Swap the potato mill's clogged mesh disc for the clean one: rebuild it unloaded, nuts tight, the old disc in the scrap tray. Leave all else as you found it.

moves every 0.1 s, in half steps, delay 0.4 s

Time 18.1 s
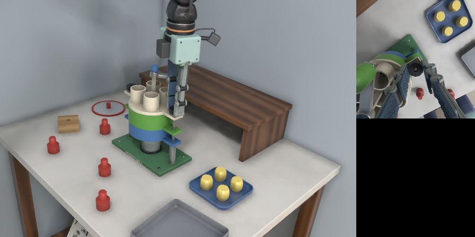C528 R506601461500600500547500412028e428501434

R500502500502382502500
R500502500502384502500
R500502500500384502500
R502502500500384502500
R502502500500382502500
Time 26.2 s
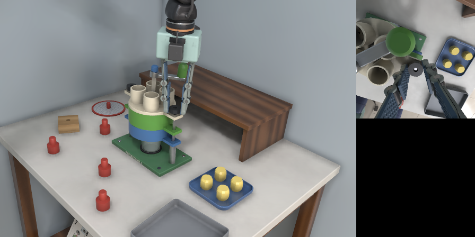C528 R506601461501600499600499495029e432498427

R502500500499382504500
R502500500499384504500
R502500500500386502500
R502500500500386502500
R502500500500386502500
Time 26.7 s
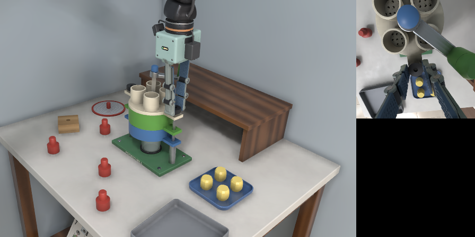C528 R506601461501600500553499585029e436496421

R502500500500384500500
R502500502500386500500
R502500502502386500500
R500500502502384500500
R500500502502384502500
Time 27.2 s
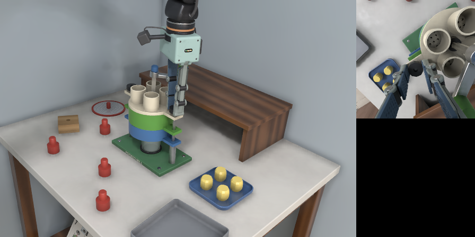C528 R506601461500600500449500586029e440496415

R500500502502386502500
R500500502502386502500
R500500502502384502500
R500500502500386502500
R500500502500386502500
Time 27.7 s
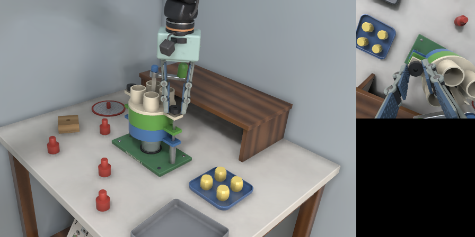C528 R506601461501600499400501495029e445496409

R500500502499386504500
R500500502499384504500
R500500502500386502500
R500500502500384502500
R500500500500394502500
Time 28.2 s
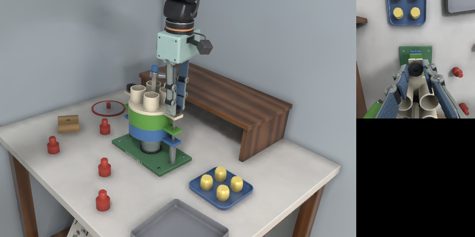C528 R506601461501600500457500410029e449498403

R500500500500432500500
R500500500500476500500
hold
R500500500500500500500
R500500500500500500511
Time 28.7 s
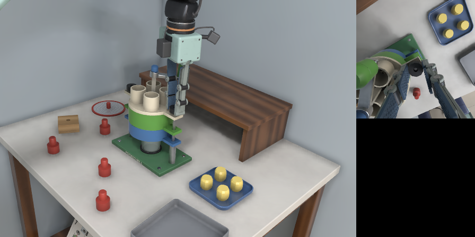C528 R506601461500600500557500418029e455501397

hold
hold
hold
R500500500500508500500
R500500500500548500500
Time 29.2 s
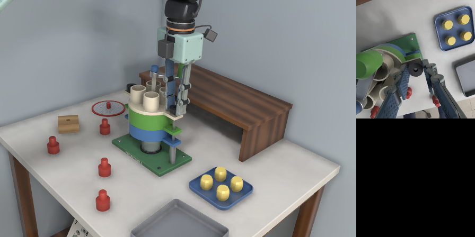C528 R506601461500600500566499425033e455502396

R500500500500590500500
R500500502500612500500
R500500500500616500500
R500500500498614498500
R498500500498614498500
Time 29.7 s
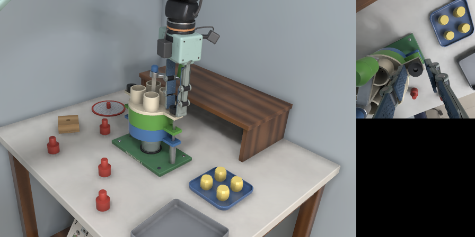C528 R506601461500600500546500411040e454501397

R498500500500614500500
R500500498500616500500
R502500500500616500500
R500500502498616500500
R500500500498614500500
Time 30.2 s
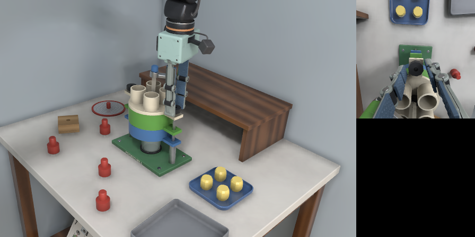C528 R506601461500600500444500417040e449498403

R500500500498614498500
R500500500500614498500e486498516
R500500500500616500500
R500500498500616500500
R500500500498614500500
